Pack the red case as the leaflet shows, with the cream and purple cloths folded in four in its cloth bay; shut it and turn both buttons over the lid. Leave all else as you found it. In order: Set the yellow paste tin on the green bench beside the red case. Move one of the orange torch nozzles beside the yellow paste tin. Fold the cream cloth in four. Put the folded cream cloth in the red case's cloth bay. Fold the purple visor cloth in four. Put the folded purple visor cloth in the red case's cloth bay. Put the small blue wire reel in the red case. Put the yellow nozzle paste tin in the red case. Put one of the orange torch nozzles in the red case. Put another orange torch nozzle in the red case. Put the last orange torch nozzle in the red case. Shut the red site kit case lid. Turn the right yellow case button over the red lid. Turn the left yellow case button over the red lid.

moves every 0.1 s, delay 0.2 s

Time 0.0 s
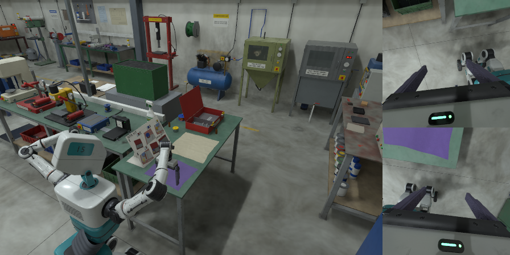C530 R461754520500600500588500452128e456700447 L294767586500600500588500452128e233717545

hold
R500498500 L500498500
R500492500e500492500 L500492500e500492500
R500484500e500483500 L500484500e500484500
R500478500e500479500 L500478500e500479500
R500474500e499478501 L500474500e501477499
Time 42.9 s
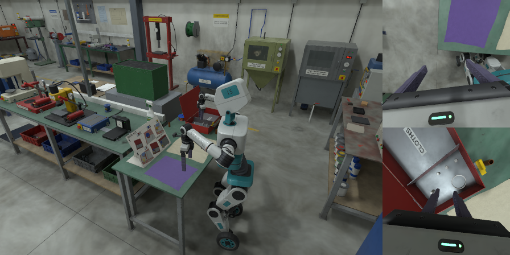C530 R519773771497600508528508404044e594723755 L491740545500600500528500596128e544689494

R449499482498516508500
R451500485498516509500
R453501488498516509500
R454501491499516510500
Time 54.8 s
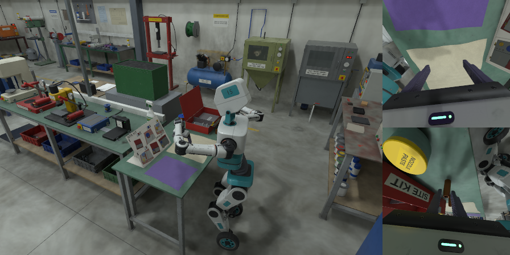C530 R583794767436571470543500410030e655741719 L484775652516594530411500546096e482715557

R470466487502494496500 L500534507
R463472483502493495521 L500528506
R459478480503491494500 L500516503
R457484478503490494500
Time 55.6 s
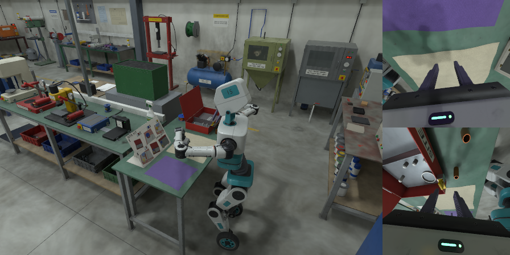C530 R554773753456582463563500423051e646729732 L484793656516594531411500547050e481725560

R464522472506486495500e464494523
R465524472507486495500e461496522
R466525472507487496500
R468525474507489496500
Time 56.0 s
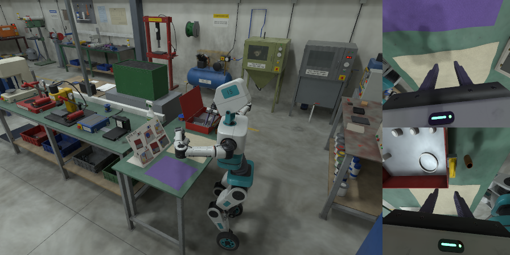C530 R537781741471588463578499438051e631727744 L484793656516594531412500547050e481725560

R473523478507491497500
R480520483506494498500
R489512490503497499500
R497504497501499500500
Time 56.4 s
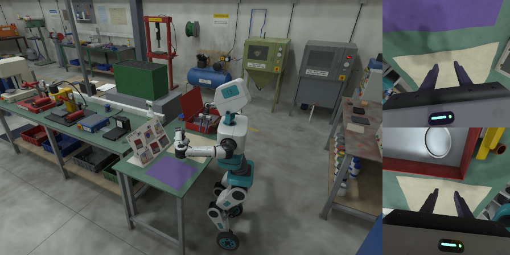C530 R524791730483593469587500451051e613725752 L484793656516594530412500547050e481725560

hold
hold
R498511497 L500512499500499500500
R496522495500499500500 L499524498
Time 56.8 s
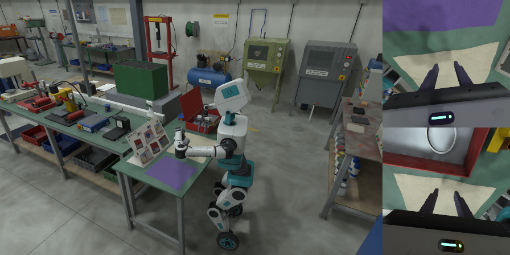C530 R523793729484594470588500453051e608726753 L484793656516594531412500547050e481725560

R496524495 L499526497500499500500
R497520497 L499520498
R498516499500500501500 L500515499
R499512500500500501491 L500513500500500500492
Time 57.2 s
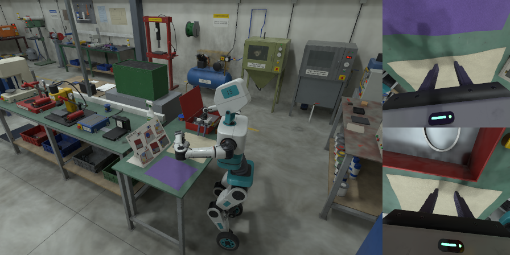C530 R521802727485594470589500454051e606726753 L484802655516594531411500546050e481729560

R500507500 L500509499
R500508500500500500490 L500509499499500500490
R500507500
R501507501500500500490 L500508499499500500490
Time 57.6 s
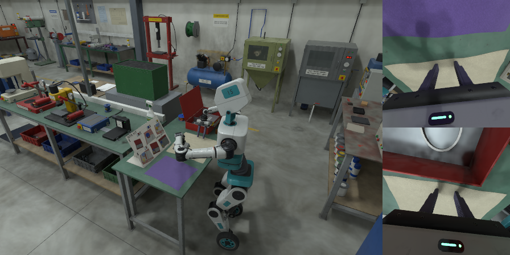C530 R521804726483594470589501454049e605726754 L484804655516594532411499546047e481731560

R501507501500500500490 L500509499499500500490
R500508501501500500490 L499509499499500500490
R500507501501500499490 L499509499499500500490
R501507501500500499490 L499509499499500500490
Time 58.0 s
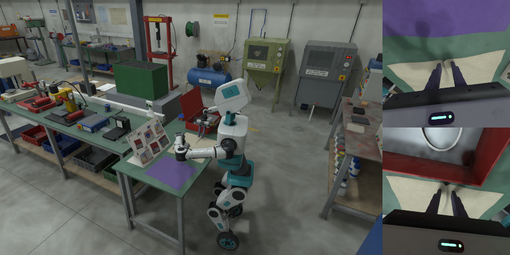C530 R521804726483594469589501454023e605727754 L484804655515594532411499546031e481731560

R501507501500500500490 L500509499498500500490
R501507501500500500493 L500509498498500500490
R501507501500500499493 L500509498499500499490
L499508498499500499493
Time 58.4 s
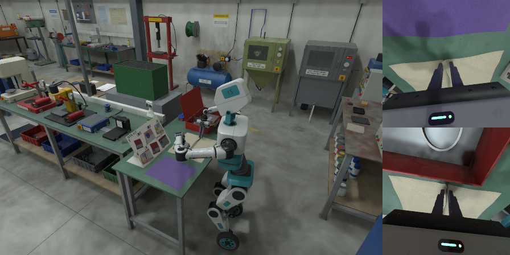C530 R521804726483594469589501454008e605727754 L484804655515594531411499546014e481731560

L500508498499500500493
L500508498498500500493
hold
hold
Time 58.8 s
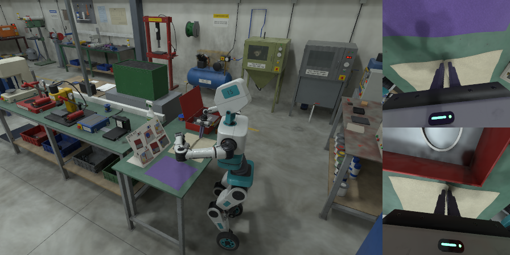C530 R521804726483594469589501454007e605727754 L484804655515593532411499546013e481731560

hold
R501505501 L499507499
R501498501 L499500499
R501490500 L499492499
R500484500500500500495 L500485499
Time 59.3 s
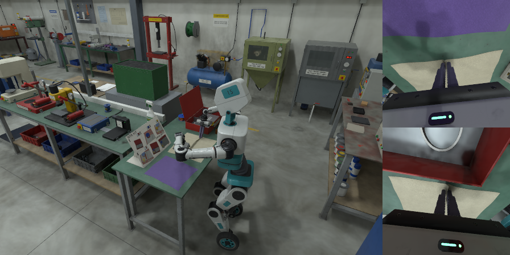C530 R521804726483594469589501454006e605727754 L484804655516594531411500546007e481731560

R500483500 L500483499500500500495
R500490500 L500490500
R500497500
hold
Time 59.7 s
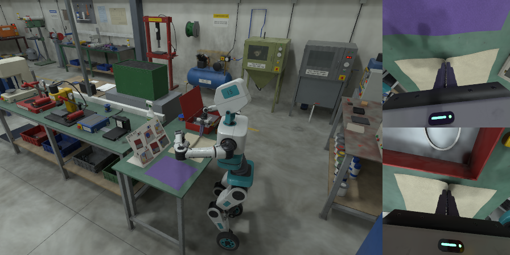C530 R521799726484594469589500454003e606726753 L484799654516594530411500546003e481729560

hold
hold
hold
R506487497 L506486497e499488495
R512472494 L511471494
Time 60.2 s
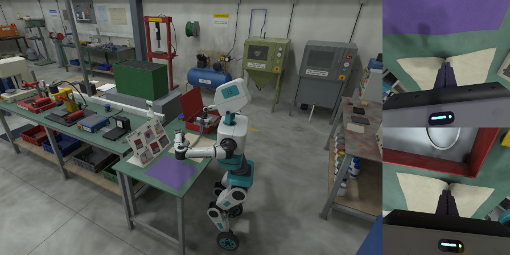C530 R521798726484594469589500454003e606726753 L484798655516594530411500546003e481728560

R515462492 L515462491
R516459491 L517459491
R517457491 L517457491
R518457491 L517457491
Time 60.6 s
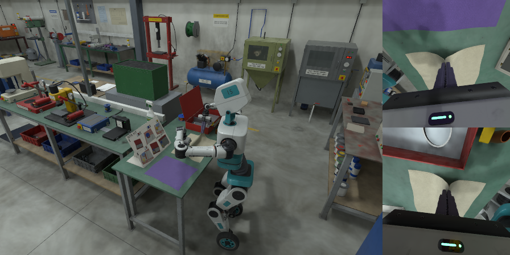C530 R525788724483594470589501454003e611725752 L488788652516594531411500546003e481722557

R517457491 L517457491
R513461493 L513461493
R499480500 L499480500
R483501508 L484502508
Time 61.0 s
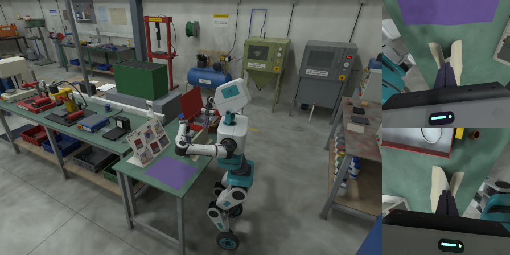C530 R532769720483594470589501454003e616724751 L495768648515594531411500546003e482712553

R475515512 L476516513
R475521513 L475521513
R477522512 L476522512
R476522512501500501500 L476523511
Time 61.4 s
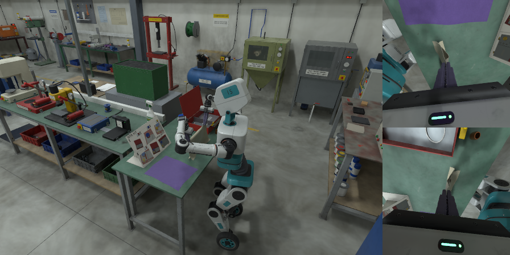C530 R528766723485594469589499454003e610724753 L490766651517594530411501546003e482712556

R476523512 L476523512
R477523512 L476523512
R477523512 L477523512
R477523512 L477523512
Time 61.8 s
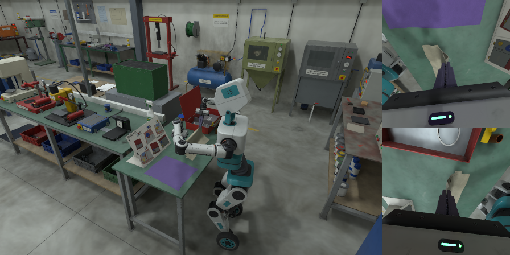C530 R517776728485594469589500454003e602725754 L480776656517594530411501546003e481718562

R477523512 L477523511
R477523512 L477523511
R477523512e478497499 L477523512e501507511
R476522512 L477523512e504509522
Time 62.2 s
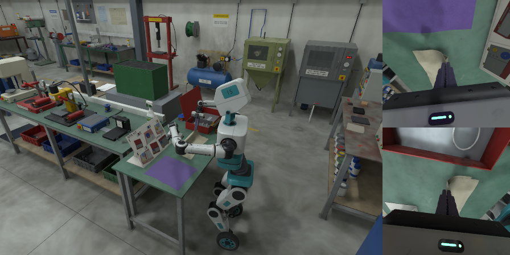C530 R507786733484594469589500454003e593726755 L470786661517594530411501546003e481724569

R476521512 L476521512500500501500
R478523512 L477522512
R479521511 L478521511
R482518509501500500527 L481518509500500501527
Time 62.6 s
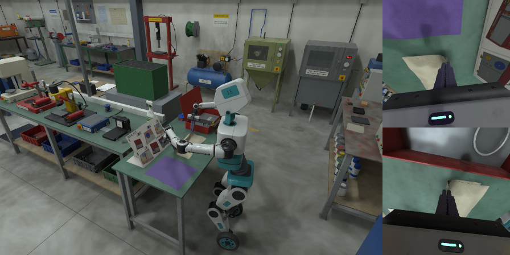C530 R497796738484594469589500454003e582727754 L460796667517594530411501546003e483729580

R489511505 L488511506
hold
hold
hold
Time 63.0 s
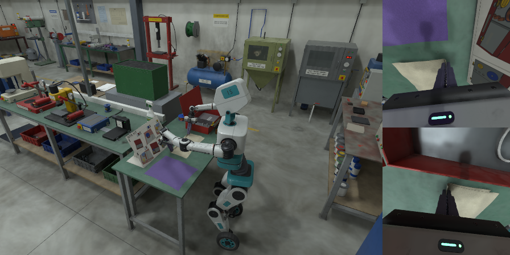C530 R490804742485594469589499454008e574730753 L453803671517594530412501547003e487733591

hold
R500498501 L500498500
R500487501 L500487500
R500475500 L500475500
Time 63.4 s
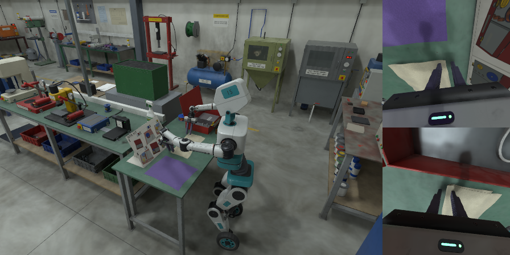C530 R490804742485594470589500454030e574730753 L452804671516594530411500546030e487733591

R500471499 L500471500
R500474500 L500474500
R500485500 L500485500
hold
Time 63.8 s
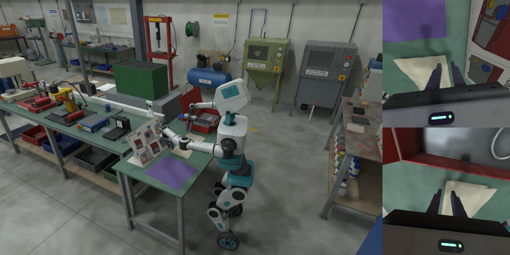C530 R490795742484594470589500454030e575727753 L452795671516594530411500546030e486729590

L500500500
hold
R501502500500500500512 L501502500500500500512
R503513498 L504513500
